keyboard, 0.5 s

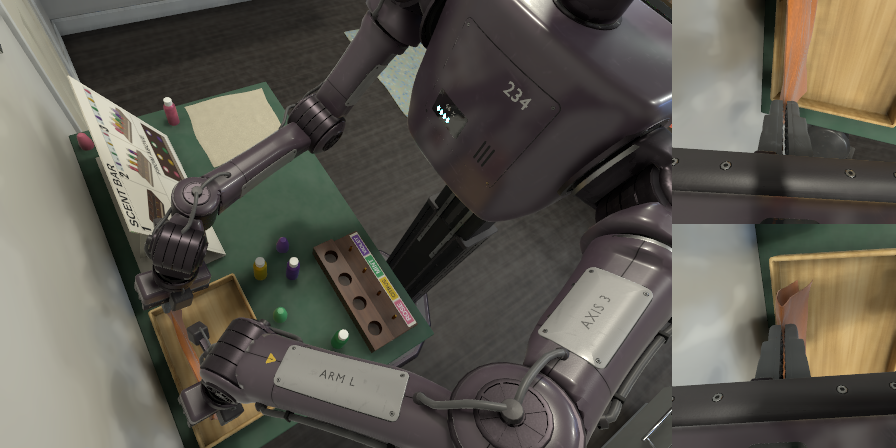R -204 745 210, -25 96 -15, 82 29 50, 2. L -101 746 39, -24 96 -15, 82 29 50, 2. Base. Camera 909, 13 87 48, 99 -15 0

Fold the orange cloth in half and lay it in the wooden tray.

R> a5 f41 s1 x2 L> a5 f42 s2
